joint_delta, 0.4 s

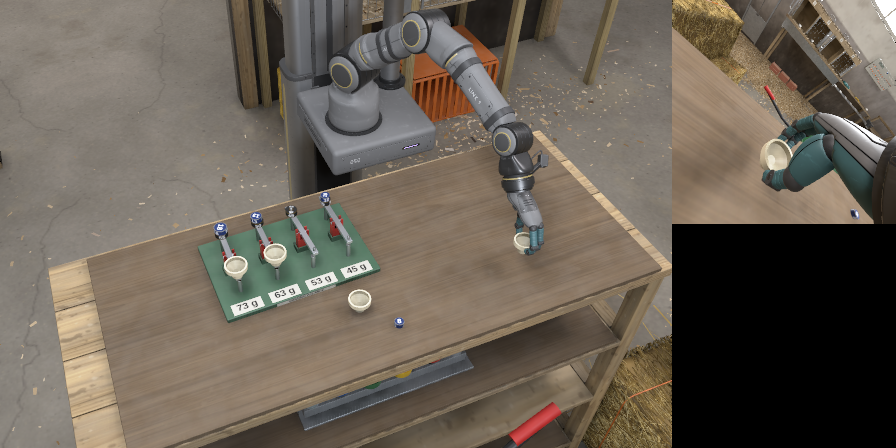R joints -30 42 -20 74 -3 31 28, 638 146 84, 0 0 -100, 99 -11 0, 38, tips 13 14 104, 20 65 105, 5 66 105. Torso joints 532. Base. Camera 1426 -585 1160, -65 25 -72, 37 93 -1

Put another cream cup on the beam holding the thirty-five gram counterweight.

R634314543666544487326485t501512498i499494499m500494499 B500500500
